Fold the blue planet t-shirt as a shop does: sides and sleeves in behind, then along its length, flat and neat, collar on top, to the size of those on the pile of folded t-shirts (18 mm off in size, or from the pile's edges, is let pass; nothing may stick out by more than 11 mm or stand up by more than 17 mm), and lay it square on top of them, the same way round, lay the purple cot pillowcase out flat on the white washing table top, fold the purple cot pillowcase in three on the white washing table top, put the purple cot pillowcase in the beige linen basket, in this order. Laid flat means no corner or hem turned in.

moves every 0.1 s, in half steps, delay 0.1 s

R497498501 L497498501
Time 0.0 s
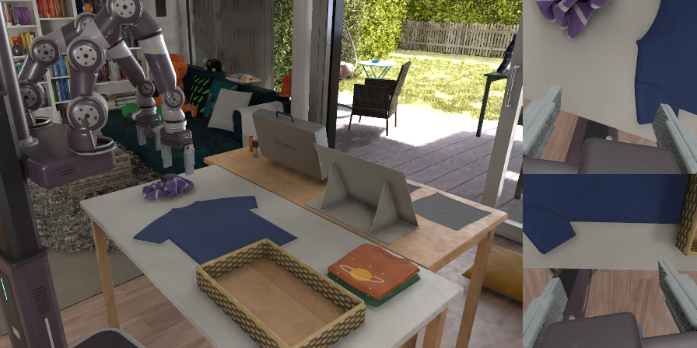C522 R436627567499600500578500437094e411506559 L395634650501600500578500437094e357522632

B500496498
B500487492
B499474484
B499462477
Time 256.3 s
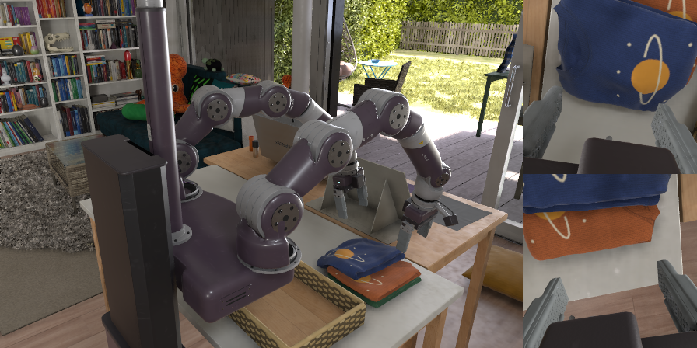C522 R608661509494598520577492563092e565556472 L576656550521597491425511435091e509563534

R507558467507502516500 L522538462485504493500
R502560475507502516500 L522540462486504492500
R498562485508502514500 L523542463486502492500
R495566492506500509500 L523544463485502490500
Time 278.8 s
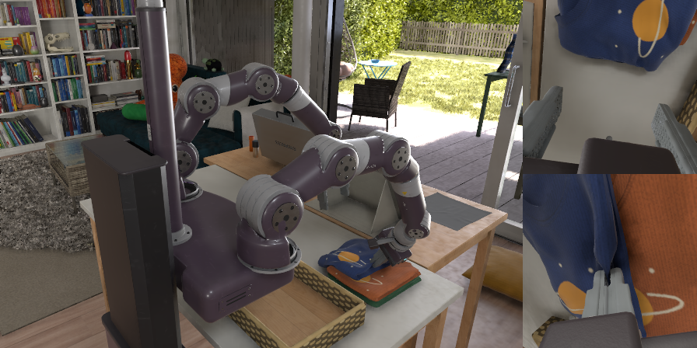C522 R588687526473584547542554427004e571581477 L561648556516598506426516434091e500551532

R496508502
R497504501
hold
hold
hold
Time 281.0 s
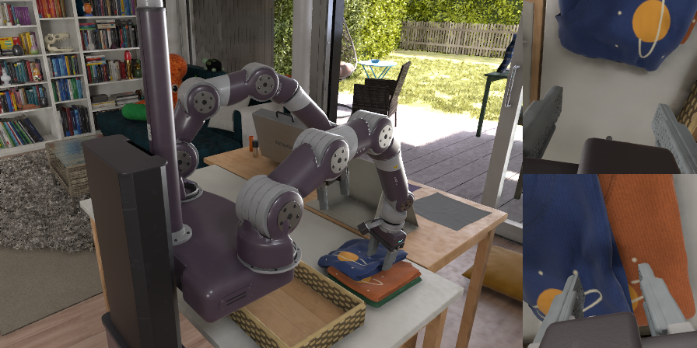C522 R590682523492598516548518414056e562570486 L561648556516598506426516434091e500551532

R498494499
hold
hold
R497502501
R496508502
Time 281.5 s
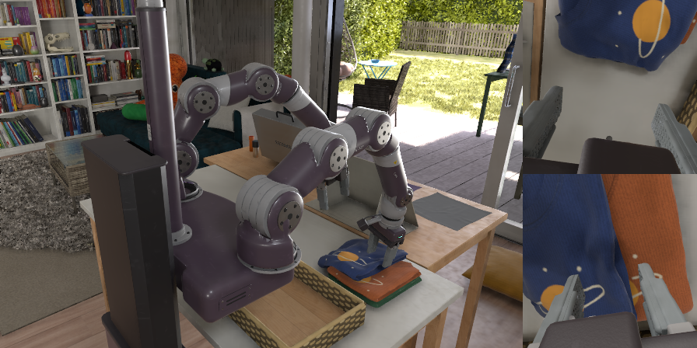C522 R590681523492599515549517414056e562569486 L561648556516598506426516434091e500551532

R496514502
R493518503
R493520503
R495522504
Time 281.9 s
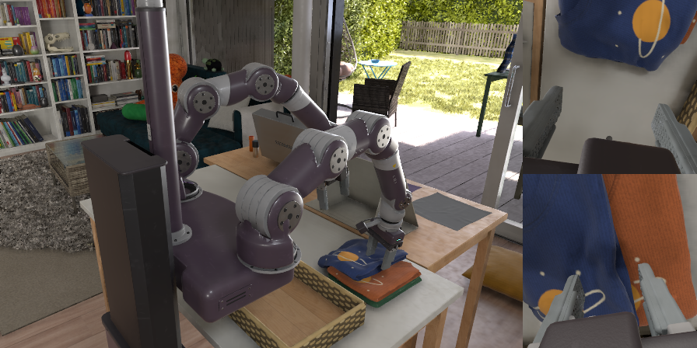C522 R589684524491599515549517414056e562572487 L561648556516598506426516434091e500551532

R494522506
R494518506502500501500
R495512504
R496510500
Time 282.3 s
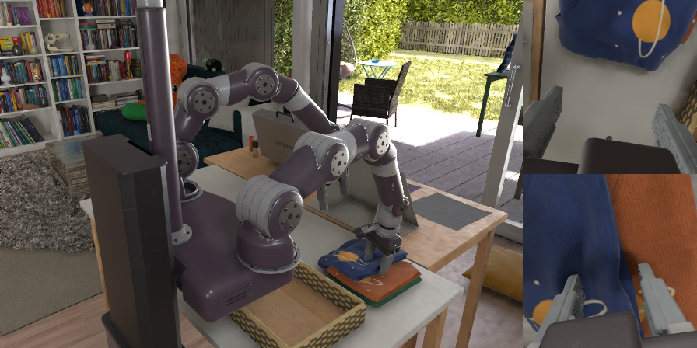C522 R588689525491598515548518414056e563577488 L561648556516598506426516434091e500551532

hold
hold
hold
R497500501502500501495
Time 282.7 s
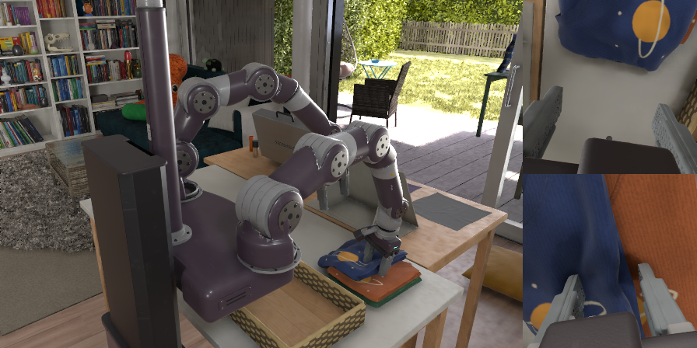C522 R588690525491598515548518414056e563578488 L561648556516598506426516434091e500551532

R496500502505500503489
R495500504506500501500
R496500507506500501494
R496500507507500504500
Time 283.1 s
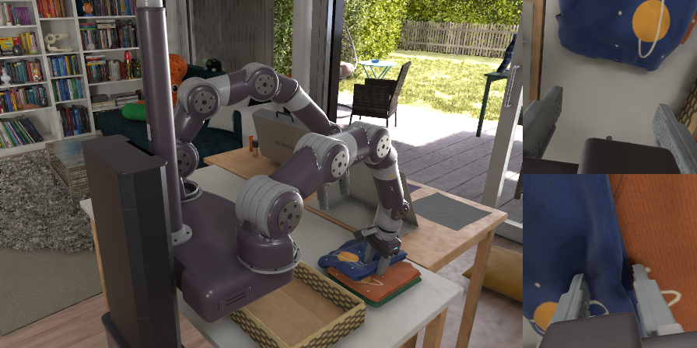C522 R588690526490598519548521415039e563578488 L561648556516598506426516434091e500551532

R494500506508500505494
R494500506510500506500
R494500506510500506495
R494500506511500505500
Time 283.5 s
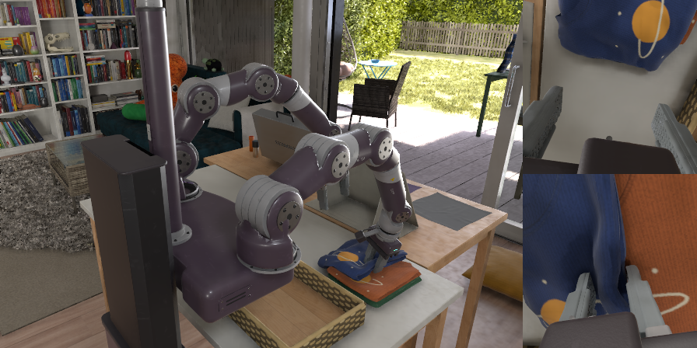C522 R587690527485596525547529417029e564579487 L561648556516598506426516434091e500551532

R494500506513500506495
R495500504514500508500
R495500504514500508497e518510490 Le502504501
R496502502511500505500
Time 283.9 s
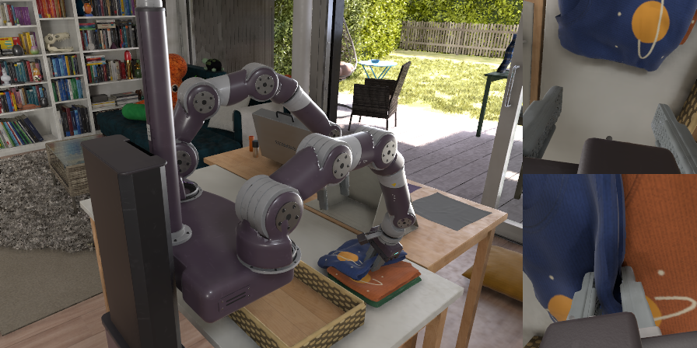C522 R586690528480592534545539420021e566580484 L561648556516598506426516434091e500551532

R497502501
hold
hold
R496500502502500501494
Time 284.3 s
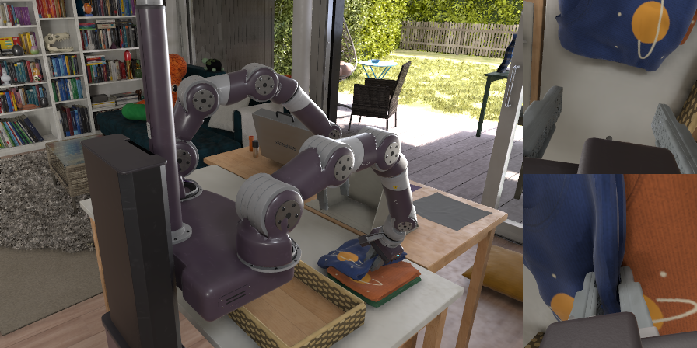C522 R586690529479591537545542421021e567580484 L561648556516598506426516434091e500551532

R497498505503500502490
R497498505502500501492
R496498502500500500494
R497498501500500500495
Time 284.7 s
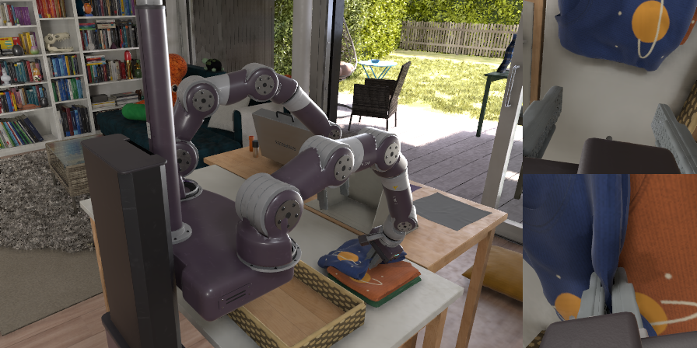C522 R586690530478590538545544422009e568581484 L561648556516598506427516434091e500551532

R498500499500500500495
hold
hold
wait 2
R498498499
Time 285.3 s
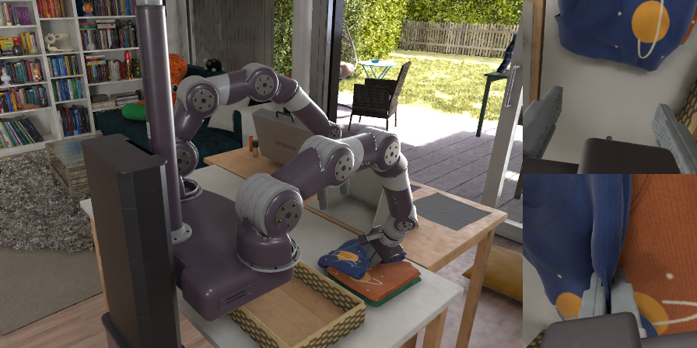C522 R585690530478590539544545422009e568581484 L561648556516598506426516434091e500551532

R499492497
R499486494500500500500
R499482494502500501500
R500480496502500501500
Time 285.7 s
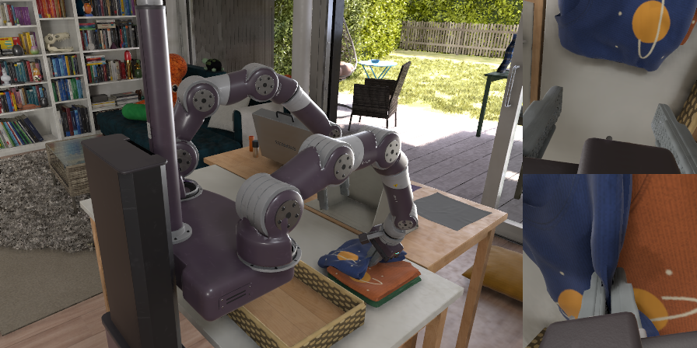C522 R586688529478589539544545422009e567579483 L561648556516598506426516434091e500551531

R500480496502500501500
R499482497502500501500
R499486497502500501500
hold
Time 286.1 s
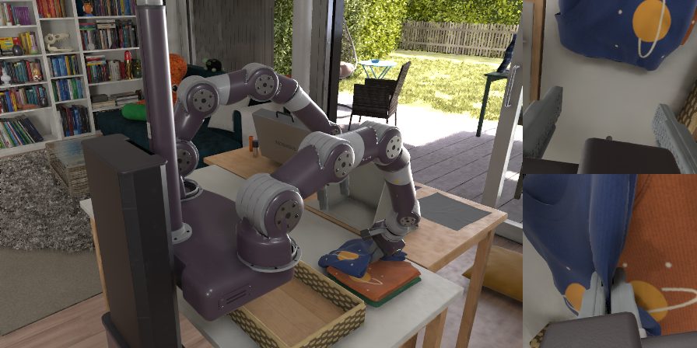C522 R586684529477589540544546423009e568576482 L561648556516598506426516434091e500551531

hold
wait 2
R499496497
R499494494502500501500
R501492491503498502500
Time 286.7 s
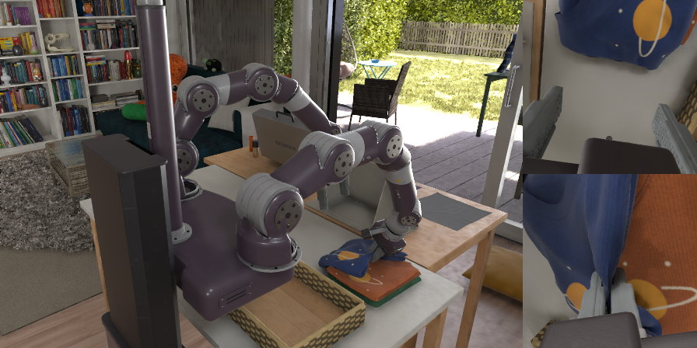C522 R586684529476588541544547423009e568576482 L561648556516598506426516434091e500551531

R502490489503498502500
R505488489503498502500
R503488488505498503500
R504492486506498501500
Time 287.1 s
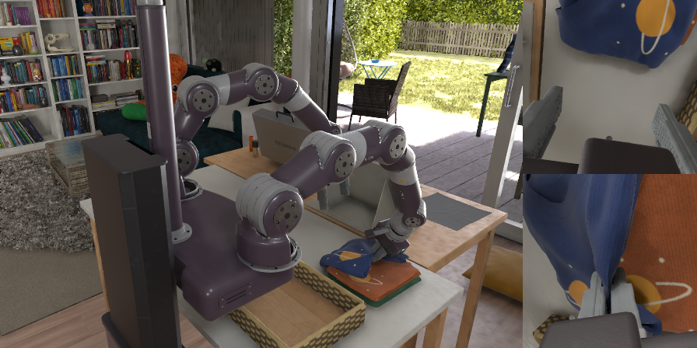C522 R587682526474587543544550425009e569575479 L561648556516598506426516434091e500551531

R504494486506496501500
R504494486503496502500
R507498485502498501500
R506498487502498501500
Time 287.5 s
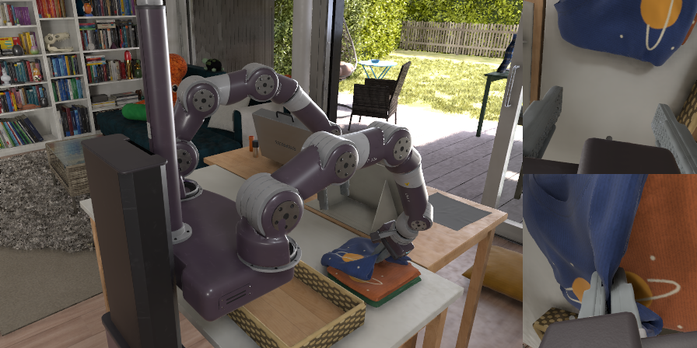C522 R589681523472585545545553428009e571575476 L561648556516598506426516434091e500551531

R504498486502498501500
R505498484502498501500
R507500485502498501500
R506502487502498501500
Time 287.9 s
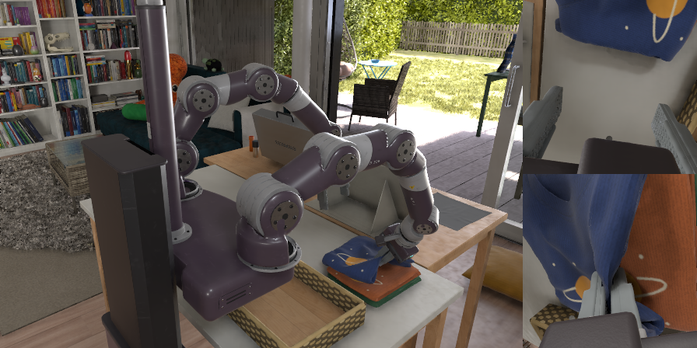C522 R590681520470584546545555430009e572576474 L561648556516598506426516434091e500551532

R505502489502498501500
R504502490502498501500
R501500494
R499498497
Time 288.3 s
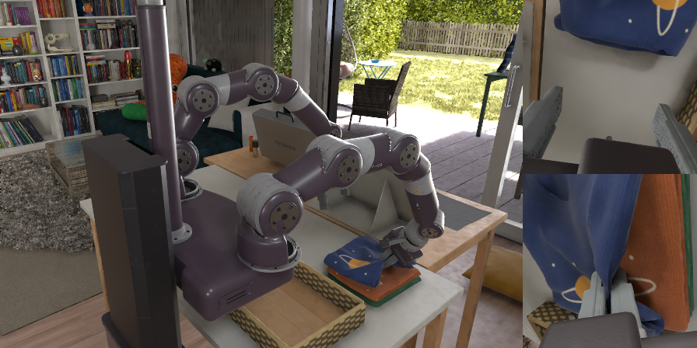C522 R592682518469583546546556431009e574578472 L561648556516598506426516434091e500551532

hold
R497498498
hold
hold
hold
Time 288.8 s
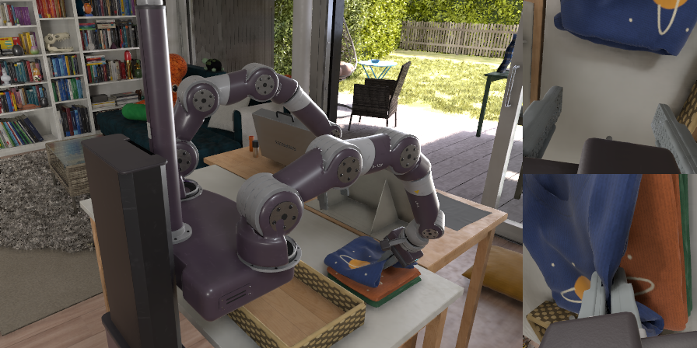C522 R592682518469583546546556431009e574578472 L561648556516598506426516434091e500551531

hold
L505504503501500498500
L516510508502500497500
L528518513501500494500
L533524516503500492500
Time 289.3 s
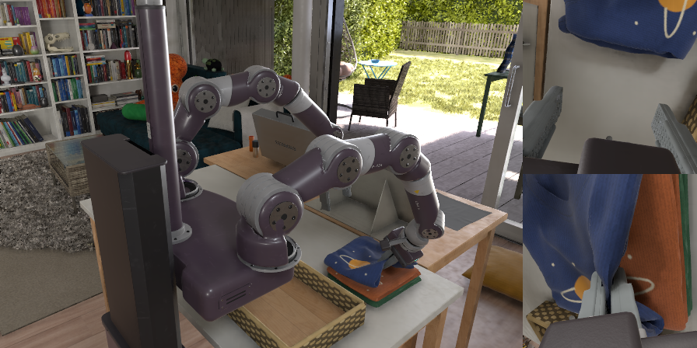C522 R592682518469583546546556431009e574578472 L564650557518598507427518434091e501553532

L540528518504500490500
L546528521505500489500
L542528519505500489500
L537524516504500490500
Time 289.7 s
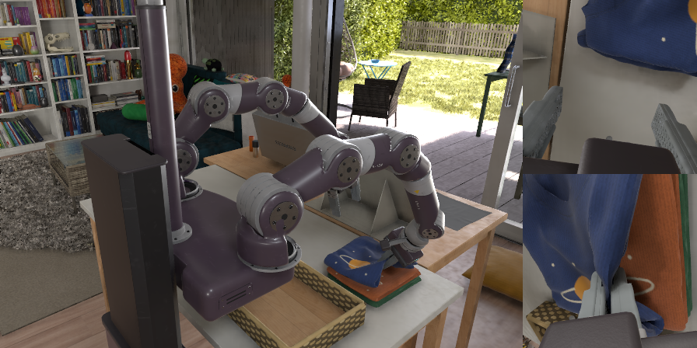C522 R592682518469583546546556431009e574578472 L574657562524597509428524435091e506561534

L528518513504500493500
L520512510504500493500
L508506505
L501500503
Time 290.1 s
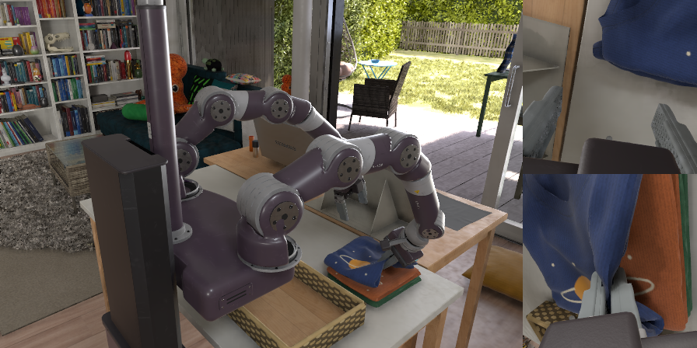C522 R592682518469583546546556431009e574577472 L580661564528595512429529435091e510567536

hold
hold
R499498497 L493496496
R500500496500498500500 L489494491499500502500
R500502493 L484494488498500503500
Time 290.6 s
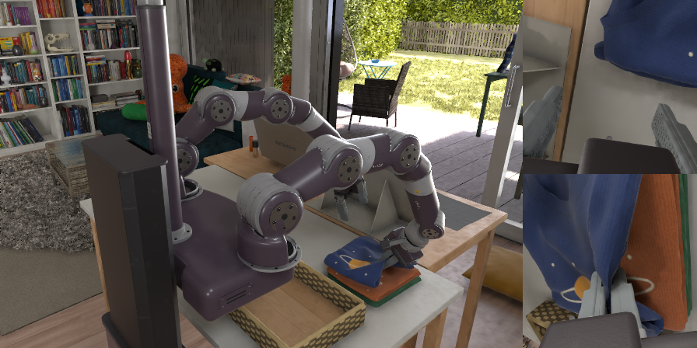C522 R592682518469583546546556431009e574578472 L579661564529595512429529435091e510567536

R502502489501498498500 L480492487498500503500
R503502488501496498500 L476490485498500503500
R503502488498496499500 L476490482497500505500
R501504487 L476490482497500505500
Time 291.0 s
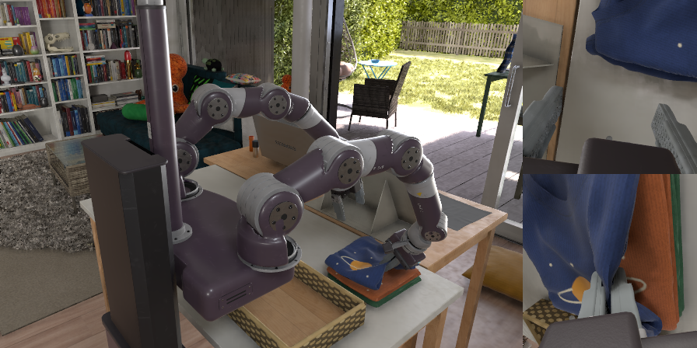C522 R593683516468583546548556432009e575579471 L576659561526596510429527435091e508564534

R501506487500498500500 L476490482498500503500
R503504488500496500500 L474490481498500503500
R503502488498496499500 L474490481499500506500
R503502488498496499500 L477490483499500506500
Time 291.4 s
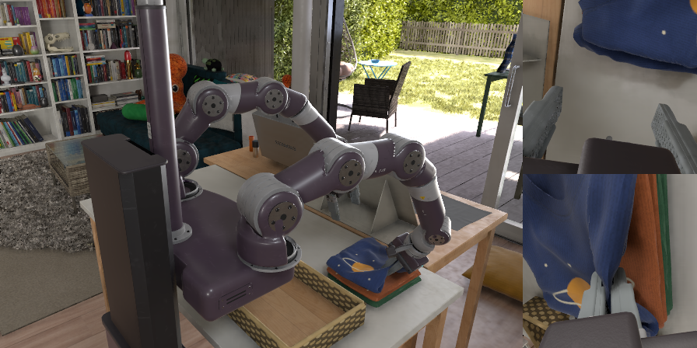C522 R594684513467583545549555433009e576580469 L571658557524597509428523435091e506560533

R503502488 L479490485497500505500
R501502491501498498500 L481494488
R499502494 L488494493499500502500
R499500497498498499500 L492496495
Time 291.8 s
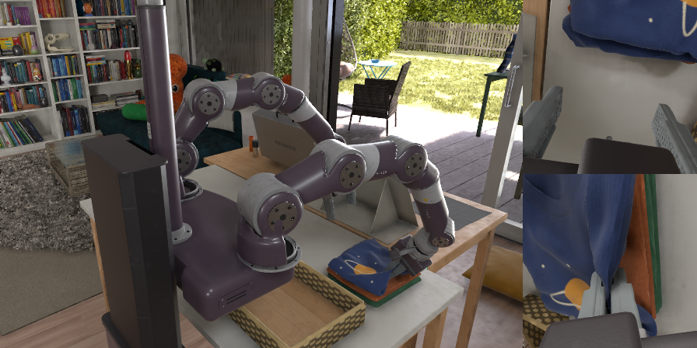C522 R595685511467584544551555433009e577581468 L567656554520598507427520434091e504557531

R498498499 L496498500
hold
hold
L499498502496494500500
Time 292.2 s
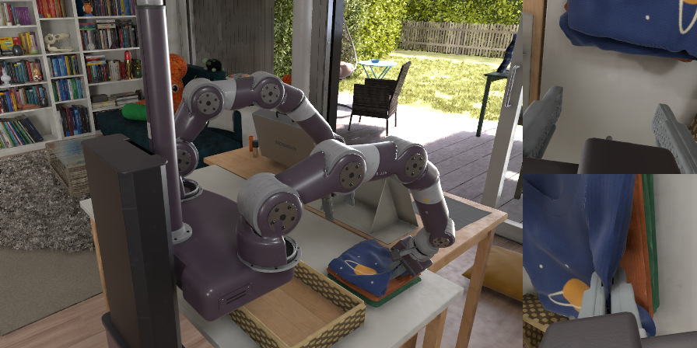C522 R595685510467584543551554433009e577581468 L566656554520598507427520434091e504556531

L502498504493490500500
L505498508491484499500
L508500510487478499496
L510498511482474498500
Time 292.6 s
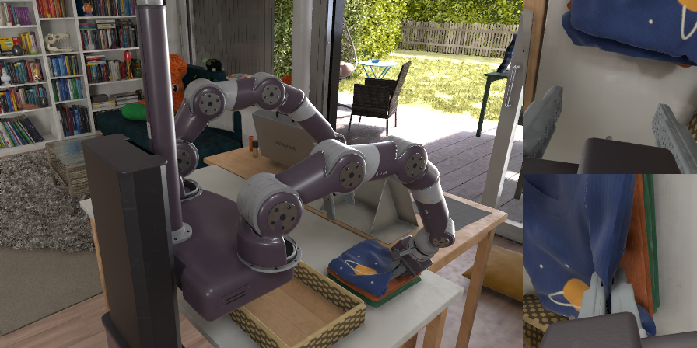C522 R595685510467584543551554433009e577581468 L567656555519598503434515426090e505558533

L510500511482472498497
L511500512482472498500
L510500511480472497500
L511498509480470497500
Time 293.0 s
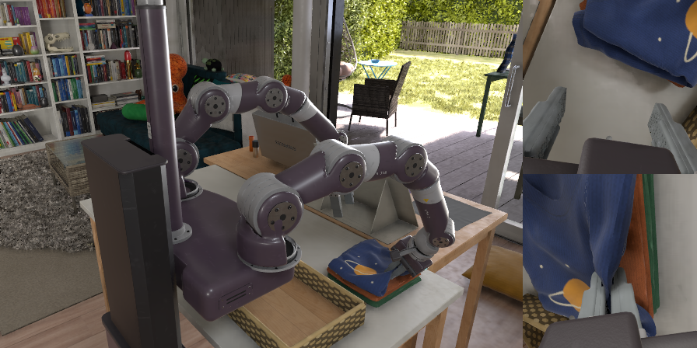C522 R595685510467584543551554433009e577581468 L570656557520598495449506414084e506561537

L511500509482470498495
L510500511482472498500
L509500508480472497497
L511500509480470497500
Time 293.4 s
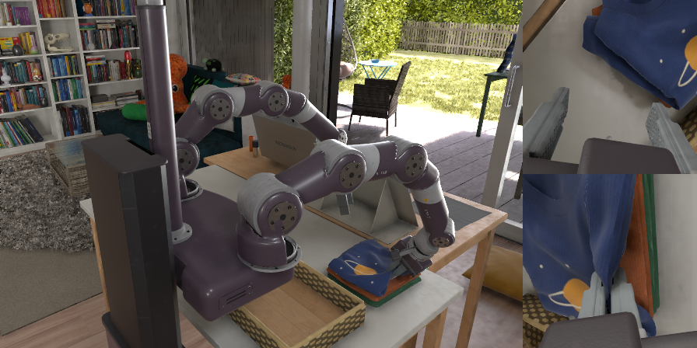C522 R595685510467584543551554433009e577581468 L573657559523596485470493405079e507565541

L509502508481470500497
L510502506482472498500
L510502506482472498497
L508502505480470497500
